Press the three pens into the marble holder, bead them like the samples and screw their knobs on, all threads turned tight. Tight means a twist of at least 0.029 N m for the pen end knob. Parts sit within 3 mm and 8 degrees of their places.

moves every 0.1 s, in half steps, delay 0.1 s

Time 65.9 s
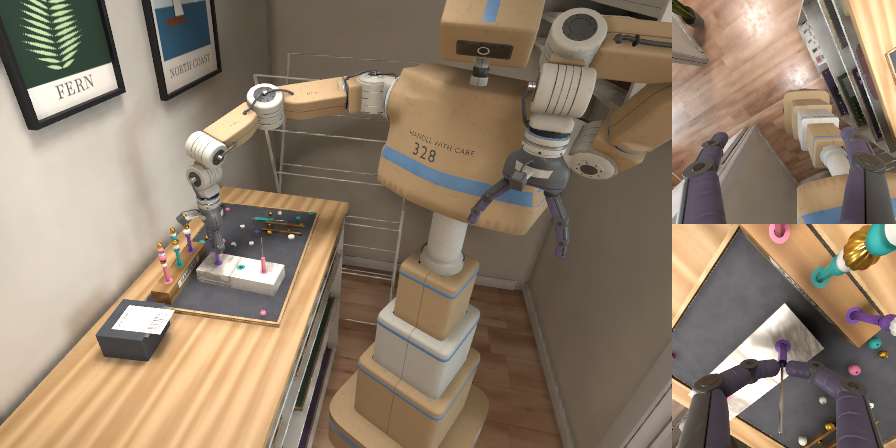C533 R424673484500600500447500585014t500483630i500514630e461580518 L581591393500600500423500564126t500575646i500426647e636521396

hold
R504496502
R504494502
R504482502
R504468502
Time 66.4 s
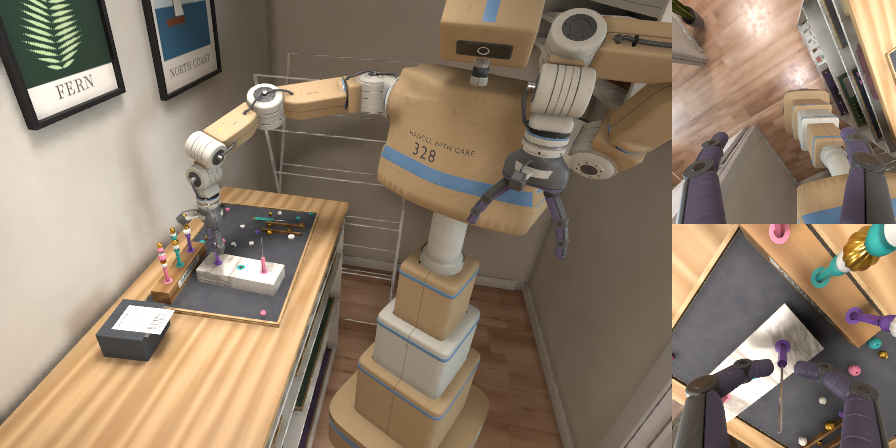C533 R424673484500600500447500585020t500481630i500518630e460579518 L581591393500600500423500564126t500575646i500426647e636521396

R504444502
R506426502500502500500e496452506
R516434505502514498500e496452506
R527452508502528496500e497468512
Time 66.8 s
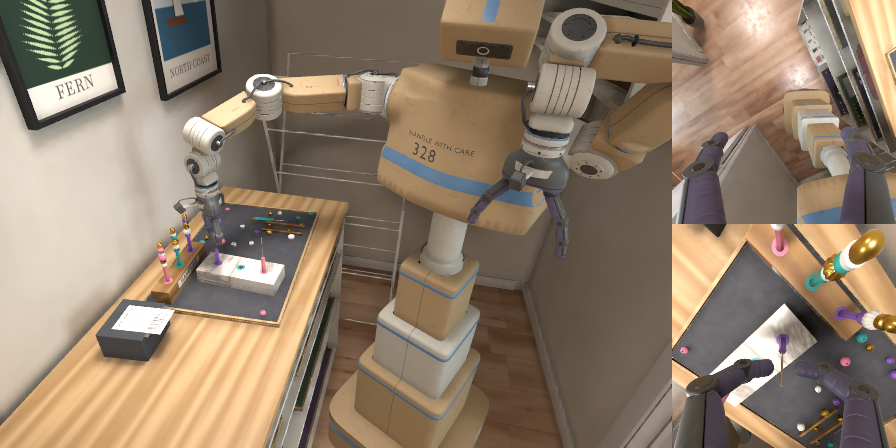C533 R424660484500600500449500586020t500481630i500518630e460570522 L581591393500600500423500564126t500575646i500426647e636521396

R545490514504552494500e494496523
R562524519503572490500e493526533
R572544522501584488500e493538545
R574548524499590488500
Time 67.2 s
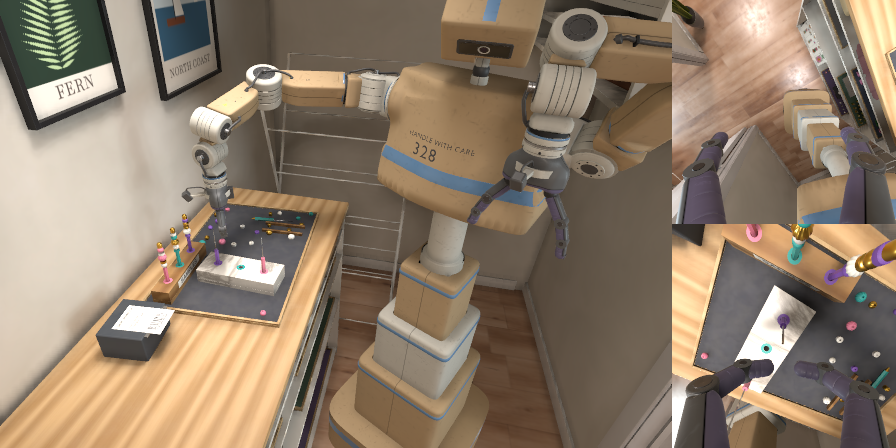C533 R435661488506600500490500599020t500481630i500518630e458573531 L581591393500600500423500564126t500575646i500426647e636521396

R574550524497592488500
R572550526495590488500
R570548529493590489500
R565546531491592491500
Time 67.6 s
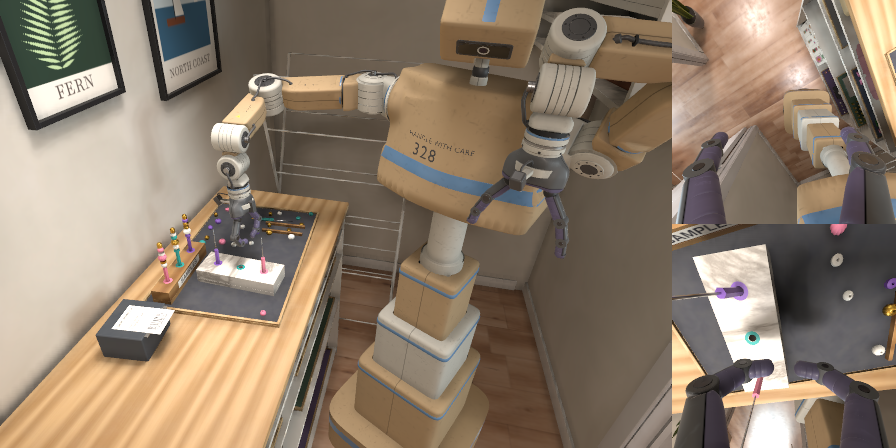C533 R450673493511599492555500584020t500481630i500518630e459581546 L581591393500600500423500564126t500575646i500426647e636521396

R546536547489592491500
R523524562489592493500
R500514578488592495500
R485506585488588497500
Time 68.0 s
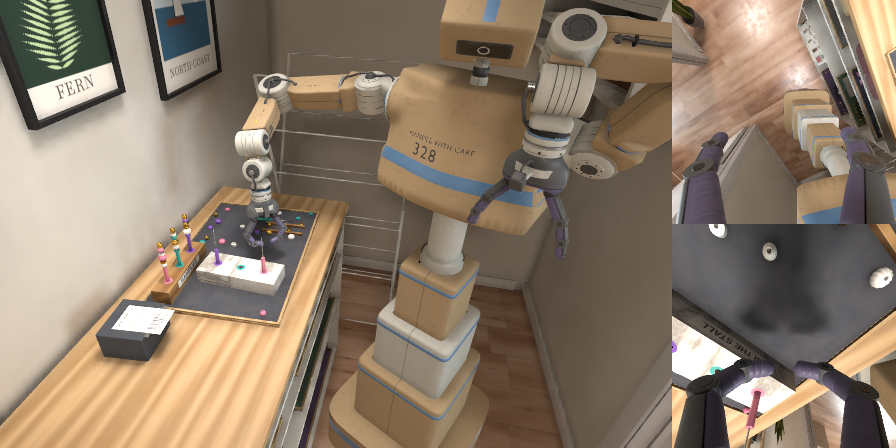C533 R458680504506597478596500529020t500481630i500518630e466582567 L581591393500600500423500564126t500575646i500426647e636521396

R479504592488590499500
R479504590488590503500
R481502588488588505500
R481502588489590507500
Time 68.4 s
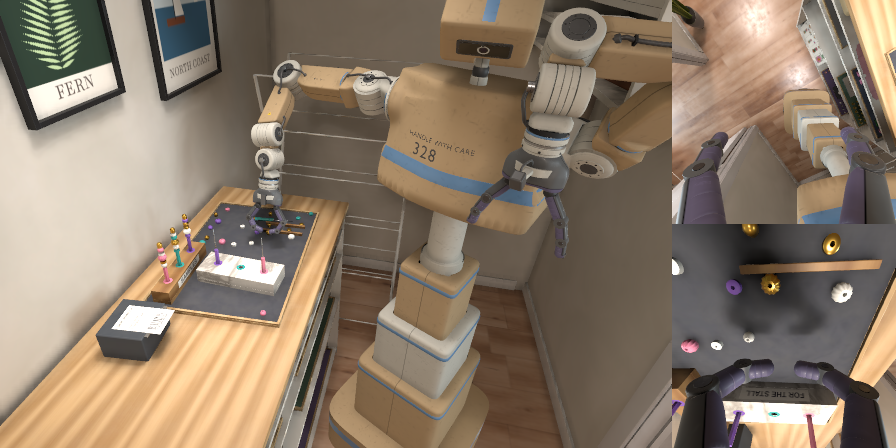C533 R453682521490595471595500469020t500481630i500518630e473577580 L581591393500600500423500564126t500575646i500426647e636521396

R481504588489590509500e531482534 Le498500500
R479504588491590511500e524492526
R479502586493590511500
R481504586495590510500
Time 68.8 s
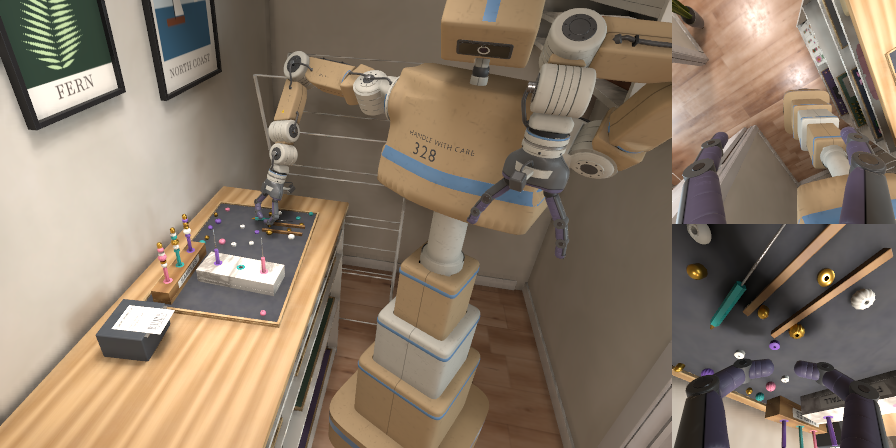C533 R447683543464592481547500412020t500481630i500518630e481572588 L581591393500600500423500564126t500575646i500426647e635521396

R484510572499578510500
R486516557501562510500
R493516535500538506500
R497514514500516502500
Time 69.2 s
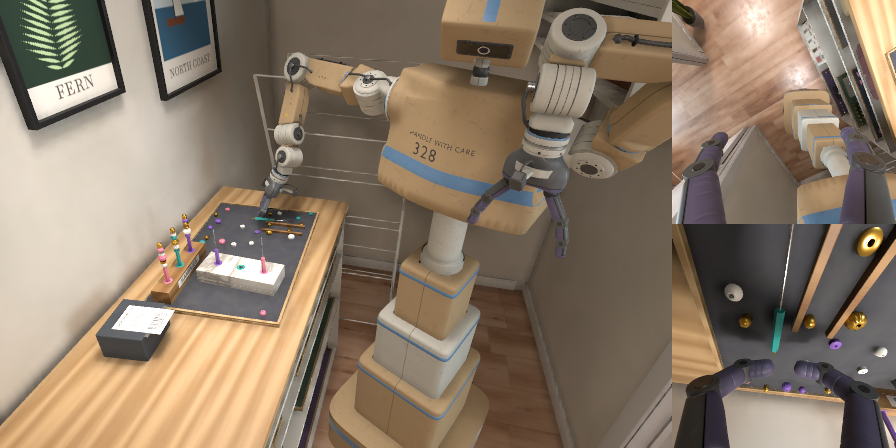C533 R442686558453588502496500400020t500481630i500518630e479574586 L581591393500600500423500564126t500575646i500426647e635521396

R502506504500506502500
R502500502
hold
hold
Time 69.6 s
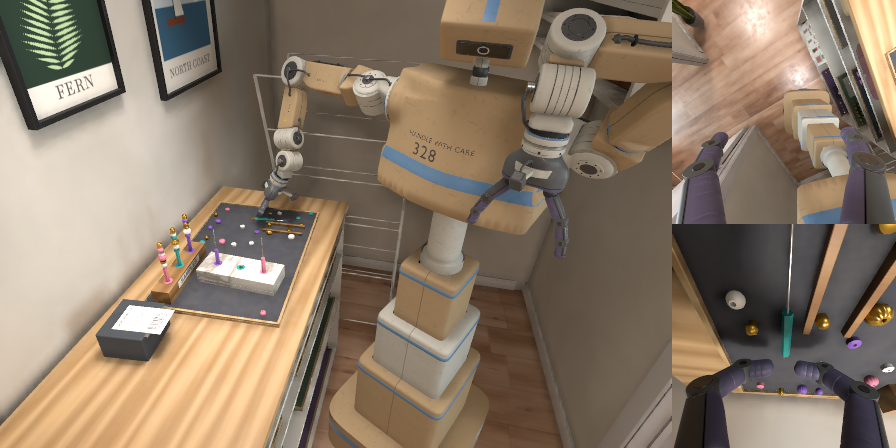C533 R442688559453588504491500400020t500481630i500518630e478575585 L581591393500600500423500564126t500575646i500426647e635521396

hold
hold
hold
R502498498
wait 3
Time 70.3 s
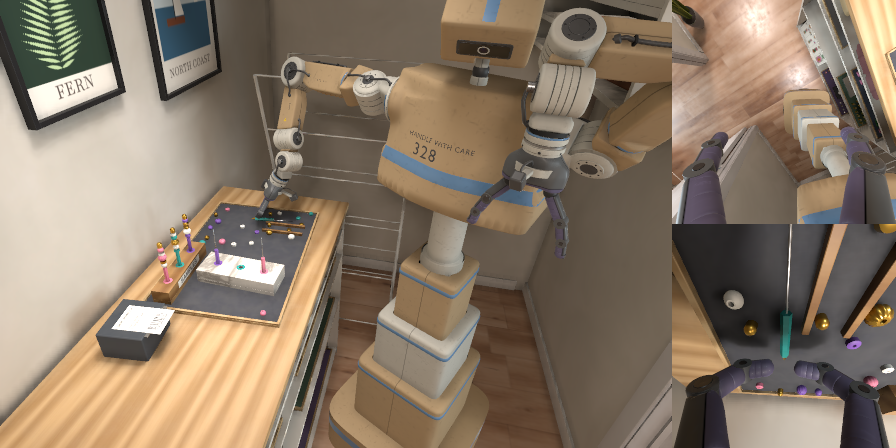C533 R442688559453588504491500400020t500481630i500518630e478575585 L581591393500600500423500564126t500575646i500426647e635521396

R502508502500498500500
R502520502
R502524500500498500500
R504522500
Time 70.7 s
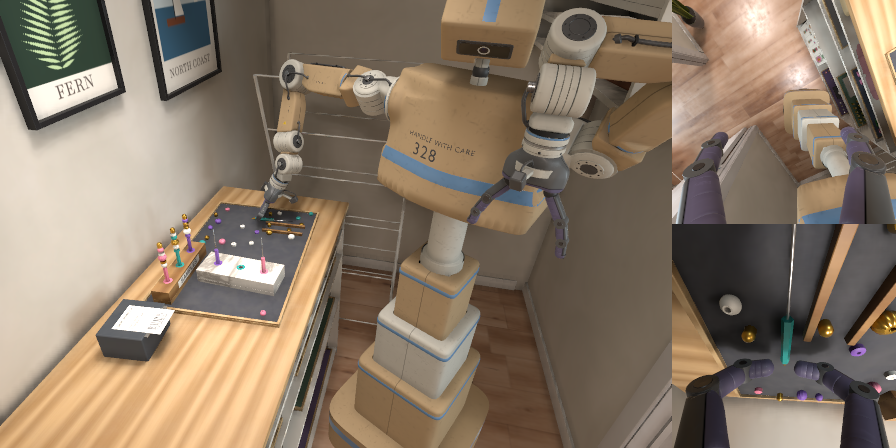C533 R442692559453588504492500400020t500481630i500518630e476578583 L581591393500600500423500564126t500575646i500426647e635521396

R504516500
R502512500
hold
hold
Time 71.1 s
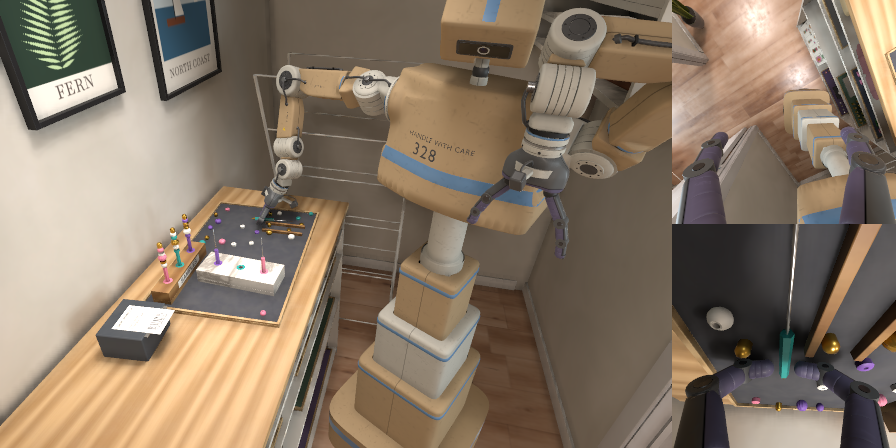C533 R442695559453588504492500400020t500482629i500518630e474580581 L581591393500600500423500564126t500575646i500426647e635521396

hold
Rt500505501i500496501
hold
hold
Rt500503500i500495500
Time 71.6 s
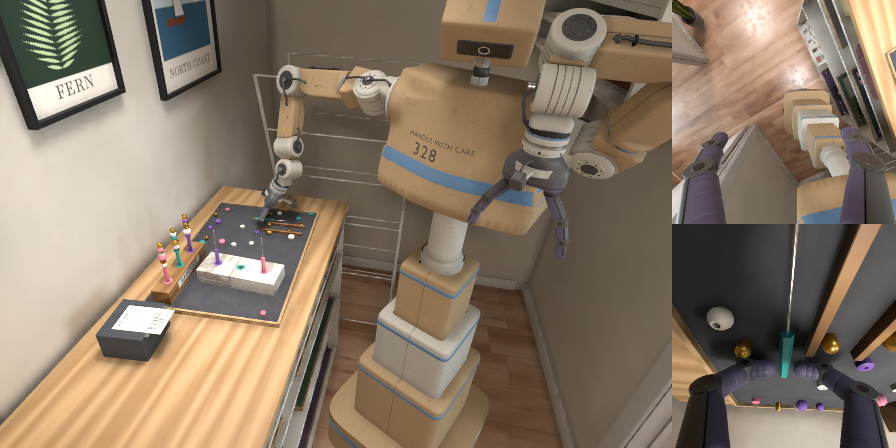C533 R442695559453588504492500400015t500485630i500517630e474580581 L581591393500600500423500564126t500575646i500426647e635521396

Ri500495500
Rt500503500i500495500
Ri500495500
Rt500503500
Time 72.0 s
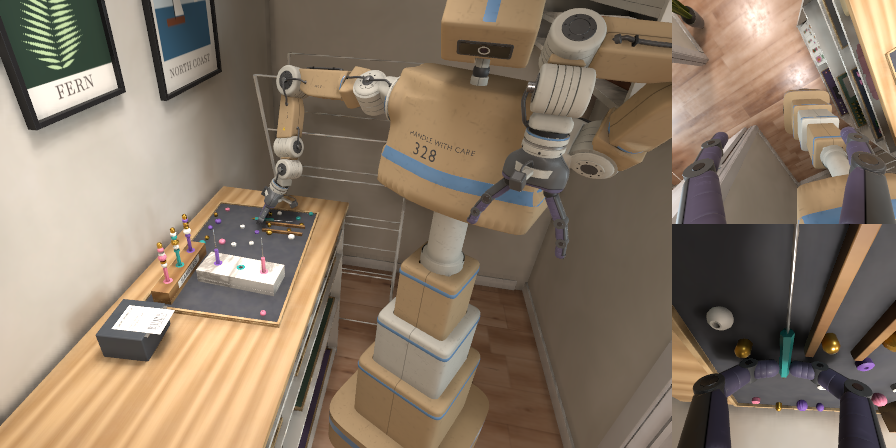C533 R442695559453588504492500400008t500488630i500512630e474580581 L581591393500600500423500564126t500575646i500426647e635521396

R504500500t500501500i500500501
Ri500498499
Rt500500499i500497498
R502498500t500501499i500496498
R496494500
R484492501i500497499
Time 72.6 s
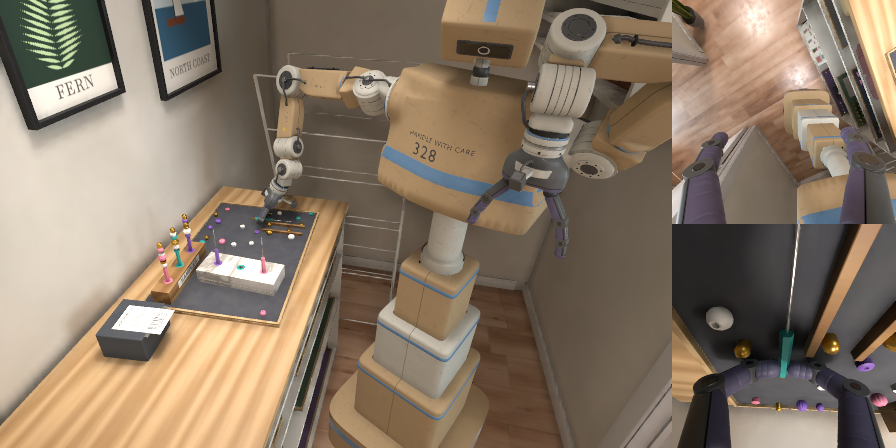C533 R441695559453588504492500400006t500488629i500511630e474580581 L581591393500600500423500564126t500575646i500426647e635521396

R472492502i500498500
R464494505
R466496505
R474498502
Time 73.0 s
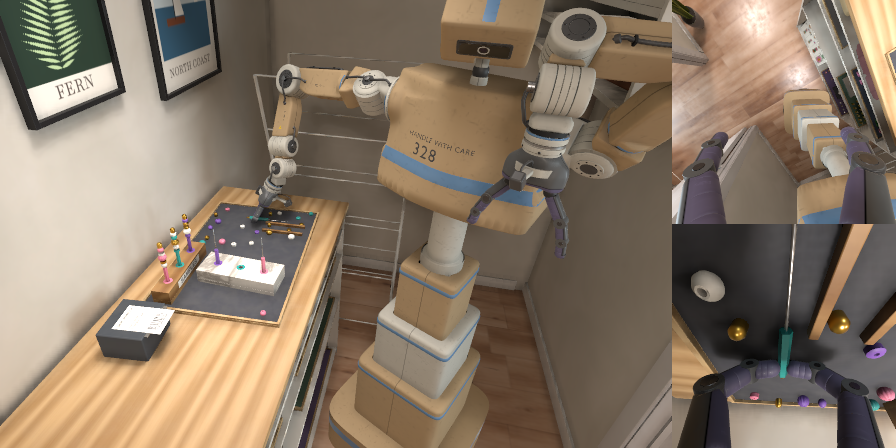C533 R435695560453588504492500400006t500488629i500510630e474580580 L581591393500600500423500564126t500575646i500426647e635521396

R486500501i500497499
R496498500
R500498500t500502500
hold
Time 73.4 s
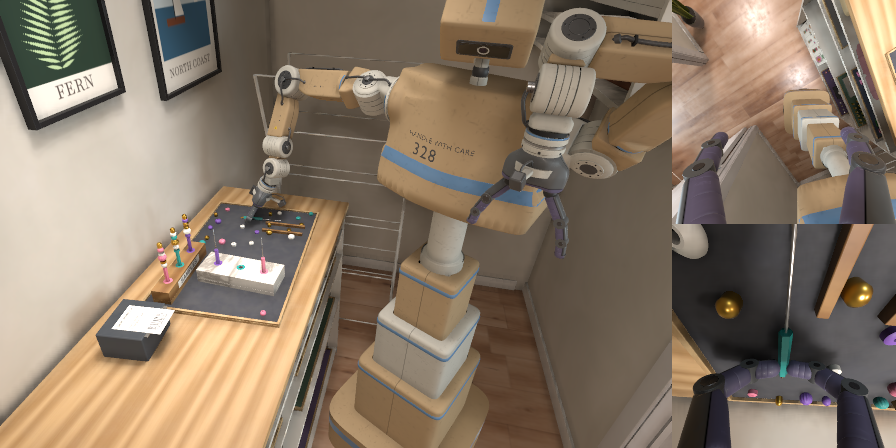C533 R431695560453588504492500400006t500488629i500510630e473581579 L581591393500600500423500564126t500575646i500426647e636521396

hold
Ri500498499
Rt500501500i500499500
Rt500499500i500501500
Rt500496500i500503500
Rt500494500i500506500
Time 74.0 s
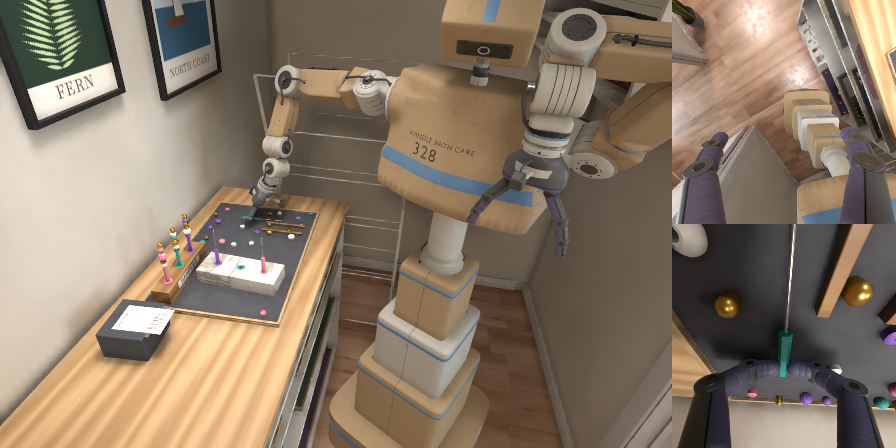C533 R431695560453588504492500400008t500487630i500511630e473581579 L581591393500600500423500564126t500575646i500426647e635521396

Rt500493500i500508500
Rt500494500i500508500
Rt500495501i500507501
hold
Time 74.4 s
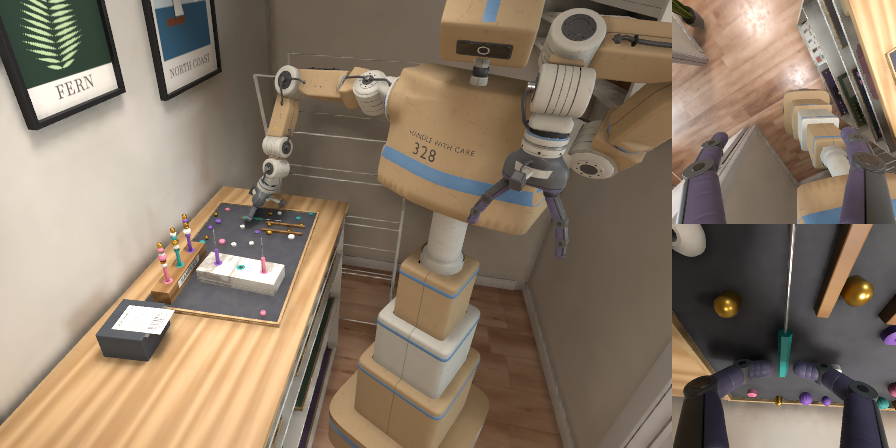C533 R431695560453588504492500400022t500480629i500519630e473581579 L581591393500600500423500564126t500575646i500426647e635521396

hold
R504496500t500501501
R510492499500500502500t500504500i500497499
R518486499500500506500
R530486498501500512500t500503499
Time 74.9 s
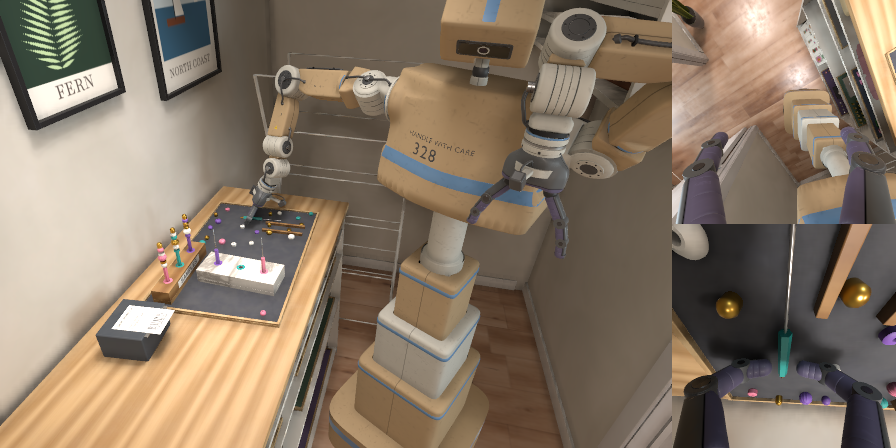C533 R432695560452588504492500400021t500481630i500519630e474580580 L581591393500600500423500564126t500575646i500426647e635521396

R538488497501500514500
R536490497501500512500t500499500
R530492500501500510500i500501501
R518494499t500499501
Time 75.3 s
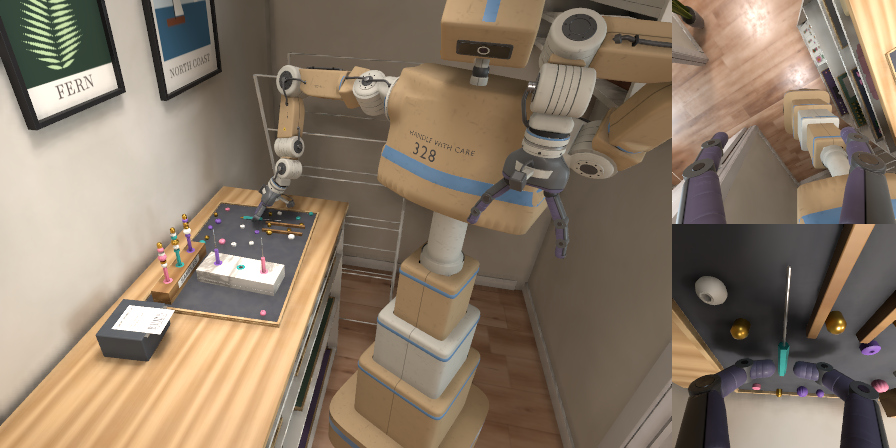C533 R439692559445583505492500400018t500482629i500517629e474580581 L581591393500600500423500564126t500575646i500426647e635521396

R508496499500500504500
hold
hold
R504502502
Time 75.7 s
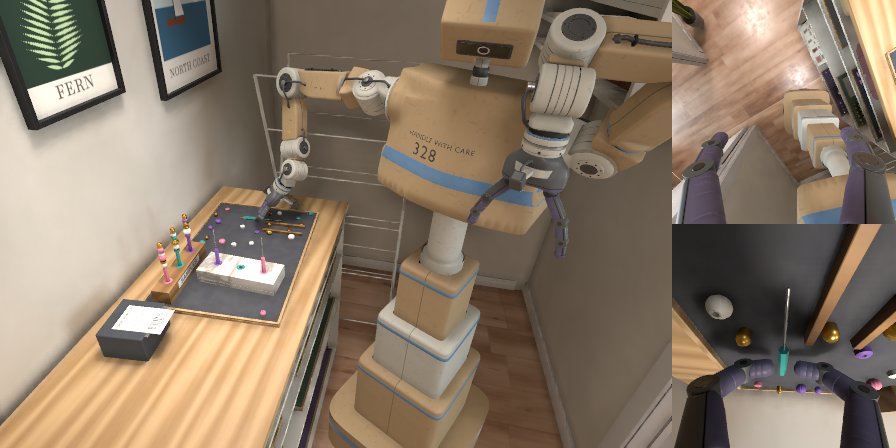C533 R440692559443582505492500400019t500482630i500518630e474581581 L581591393500600500423500564126t500575646i500426647e635521396

R504510504
R502512504
R502512502
R504506500
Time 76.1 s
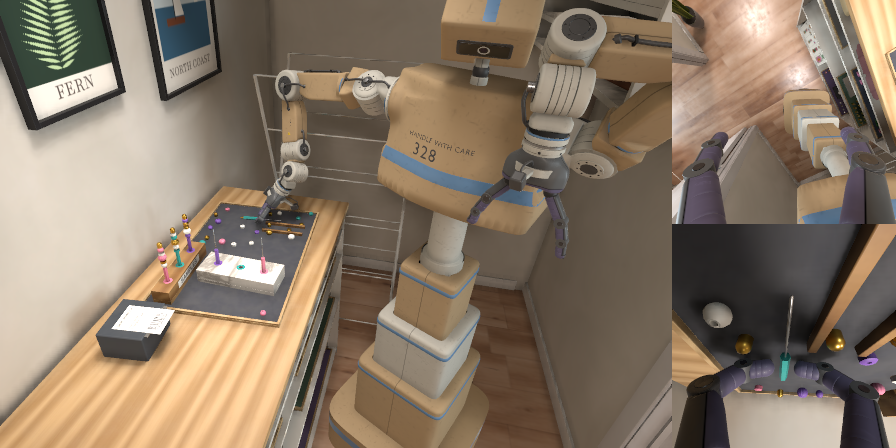C533 R440695560443582505492500400019t500482630i500518630e473583579 L581591393500600500423500564126t500575646i500426647e635521396

hold
hold
Rt500505500i500496500
hold
Ri500496500
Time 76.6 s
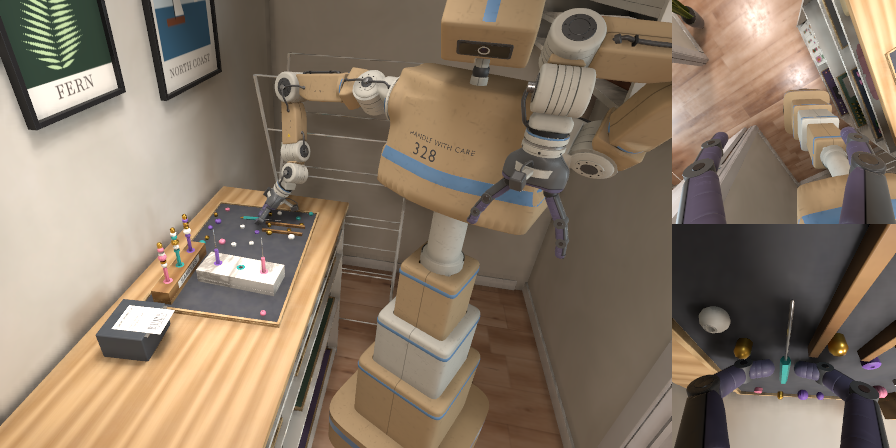C533 R440695560442582505492501400016t500484630i500517630e473583579 L581591393500600500423500564126t500575646i500426647e635521396

Rt500503501i500496501
Ri500496501
Rt500503500i500495500
Rt500503500i500495500
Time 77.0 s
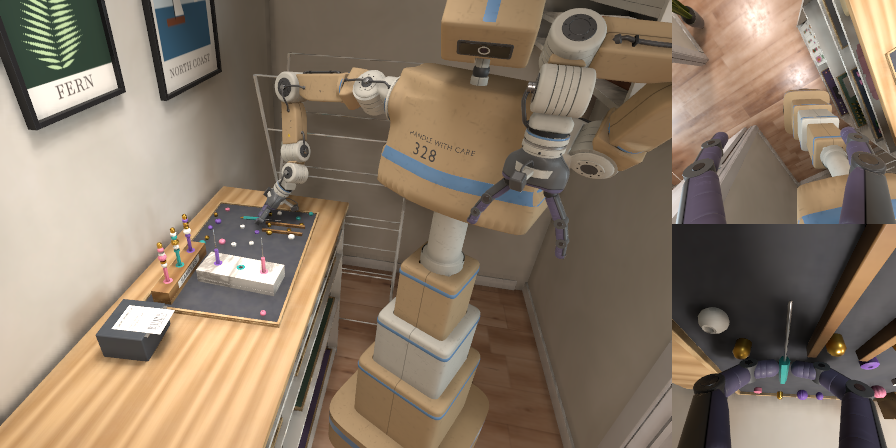C533 R440695559442582505492500400010t500487630i500514631e473583579 L581591393500600500423500564126t500575646i500426647e635521396

R502502500t500504500i500495500
Rt500499500i500499500
Rt500500499i500497498
R502498500i500497498
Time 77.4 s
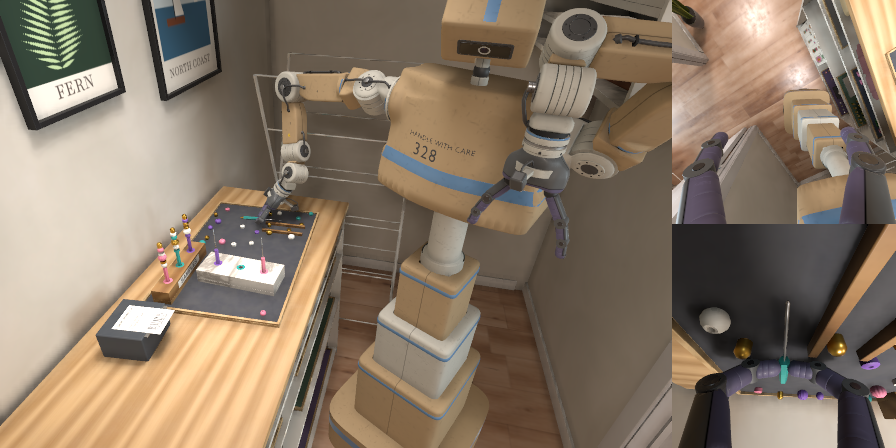C533 R440695559442582505492500400006t500488629i500511630e473583579 L581591393500600500423500564126t500575646i500426647e635521396

R504490500t500502500i500497499
R506478500
R510466497498502498500
R525460484497506492500t500502499
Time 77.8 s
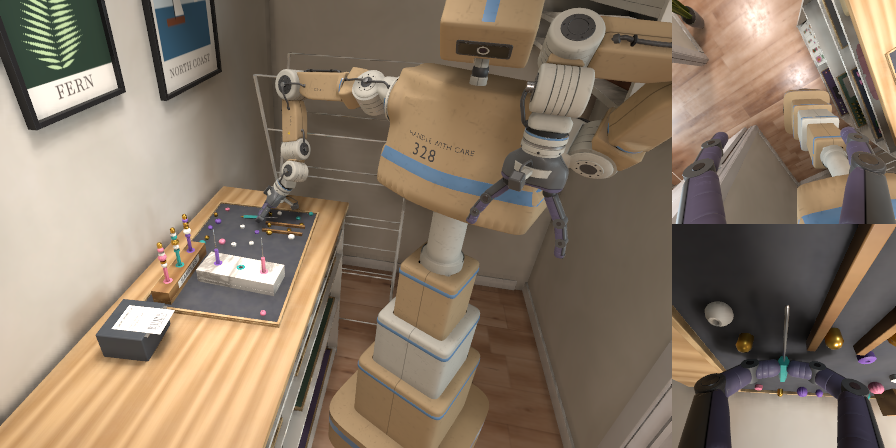C533 R441692559443582505492500400006t500488630i500511630e475580581 L581591393500600500423500564126t500575646i500426647e635521396

R549460466497514482500
R574464448496522472500
R593468436493526466500
R595468430493528464500
